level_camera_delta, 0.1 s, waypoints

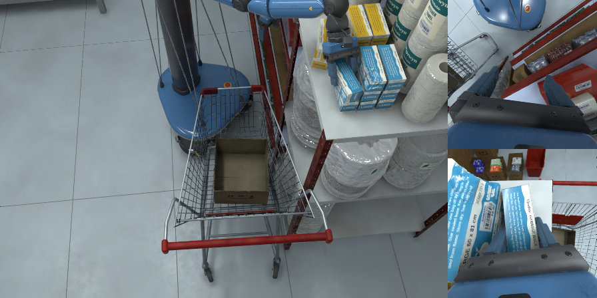R 345 1129 833, 20 77 -60, -95 0 -31, 53. L 171 1573 1436, 0 100 0, 64 0 77, 94. Camera 2484, -2 89 46, 100 2 0

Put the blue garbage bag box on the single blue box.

R500502501501501500507 L500500501
